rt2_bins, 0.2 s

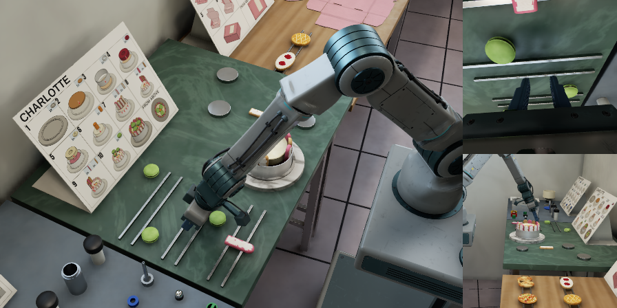R 552 274 46, 41 -2 -91, 5 100 0, 32. Base. Camera 173 898 1065, 27 -62 -74, -92 -40 -1

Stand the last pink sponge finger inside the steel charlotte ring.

0 128 128 128 128 128 128 182 83 128 128
